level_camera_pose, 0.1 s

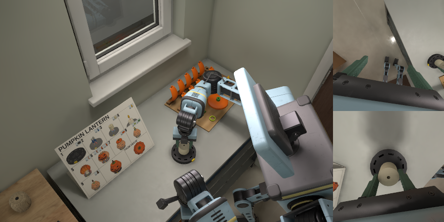R 81 1187 774, 0 100 0, 100 0 -10, 53. L 61 955 352, 0 100 0, -5 0 100, 110. Base. Camera 1262, 0 77 64, 100 1 0
R520797443500600500600500490053 L515739338500600500495500600110 B500500500

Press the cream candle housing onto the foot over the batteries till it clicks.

R520801443500600500600500490043
